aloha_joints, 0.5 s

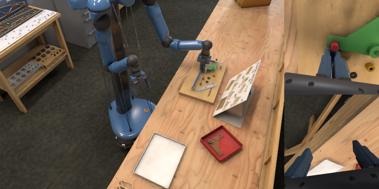R joints 0 -7 140 0 -113 18, 411 -215 169, 35 0 -94, 28 95 10, 94. L joints 18 19 88 0 -108 -90, 525 355 58, 0 -1 -100, 95 31 -1, 10. Torso joints 838. Base. Camera 1172 -944 1286, -49 46 -74, 72 70 -3
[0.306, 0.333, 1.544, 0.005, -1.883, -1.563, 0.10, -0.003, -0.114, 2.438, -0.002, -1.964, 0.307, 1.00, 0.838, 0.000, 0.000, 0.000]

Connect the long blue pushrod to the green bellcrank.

[0.308, 0.331, 1.543, 0.010, -1.878, -1.563, 0.24, -0.003, -0.114, 2.438, -0.002, -1.964, 0.307, 1.00, 0.838, 0.000, 0.000, 0.000]
